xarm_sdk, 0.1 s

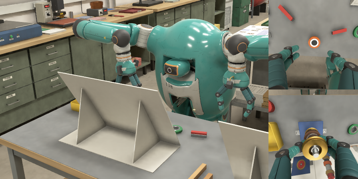R 427 -79 111, 0 10 -100, 0 100 10, 29, tips 0 -24 144, 12 22 145, -12 23 146. L 370 346 114, 0 0 -100, 0 -100 0, 78, tips 0 48 145, 12 -47 147, -12 -47 147. Base. Camera 1498 726 637, -76 -55 -35, -57 82 -5
right.set_servo_cartesian([427.5, -78.7, 111.4, 174.5, 0.0, 179.8])
right.set_gripper_position(195)
right.move_thumb(0.0, -23.7, 144.2)
right.move_index(11.5, 22.3, 145.3)
right.move_middle(-11.5, 22.5, 145.6)
left.set_servo_cartesian([369.8, 346.4, 114.0, -180.0, 0.0, 0.0])
left.set_gripper_position(524)
left.move_thumb(0.0, 48.2, 145.2)
left.move_index(11.5, -46.6, 146.8)
left.move_middle(-11.5, -46.6, 146.8)
base.move(0.0, 0.0, 0.0)

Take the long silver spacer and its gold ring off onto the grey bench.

right.set_servo_cartesian([427.7, -77.7, 132.4, 174.4, 0.2, 179.8])
right.set_gripper_position(93)
right.move_thumb(0.0, 6.9, 130.5)
right.move_index(11.5, -0.6, 137.3)
right.move_middle(-11.5, -0.5, 136.6)
left.set_servo_cartesian([369.7, 346.9, 114.0, -180.0, 0.0, 0.0])
left.set_gripper_position(526)
left.move_thumb(0.0, 48.5, 145.2)
left.move_index(11.5, -46.5, 146.5)
left.move_middle(-11.5, -46.5, 146.5)
base.move(-0.1, 0.0, 0.0)
